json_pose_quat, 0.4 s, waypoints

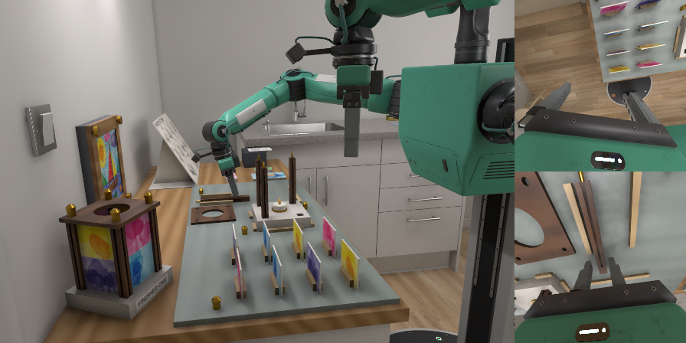R 626 -331 852, -25 0 -97, 0 -100 0, 31. L 463 294 1114, 0 0 -100, -34 -94 0, 110. Base. Camera 688 881 1225, -11 -96 -25, -99 12 -3
{"right": {"position": [0.626, -0.331, 0.852], "rotation": [0.000, -0.992, 0.000, 0.124], "gripper": 0.031}, "left": {"position": [0.463, 0.294, 1.114], "rotation": [0.000, -0.985, 0.172, 0.000], "gripper": 0.110}, "base": [0.000, 0.000, 0.000]}

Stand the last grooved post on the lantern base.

{"right": {"position": [0.621, -0.332, 0.826], "rotation": [-0.001, -0.992, -0.004, 0.123]}, "left": {"position": [0.464, 0.294, 1.114]}}
